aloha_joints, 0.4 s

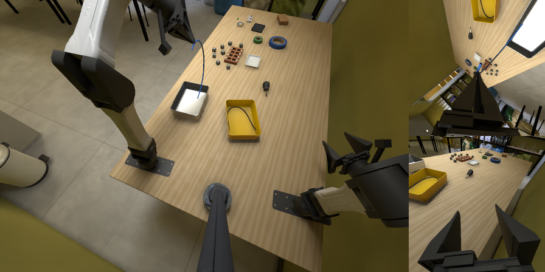R joints -60 -16 151 40 20 77, 291 -353 134, 83 44 -34, 54 -79 30, 75. L joints 0 4 59 80 58 16, 387 201 338, 52 -52 -68, 8 82 -57, 3. Camera -96 19 628, 47 14 -87, 28 -96 0
[-0.003, 0.076, 1.024, 1.390, 1.021, 0.286, 0.04, -1.052, -0.276, 2.640, 0.689, 0.352, 1.344, 1.00]

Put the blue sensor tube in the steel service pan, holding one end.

[0.027, 0.046, 1.084, 1.388, 1.100, 0.280, 0.00, -1.052, -0.276, 2.640, 0.689, 0.352, 1.344, 1.00]
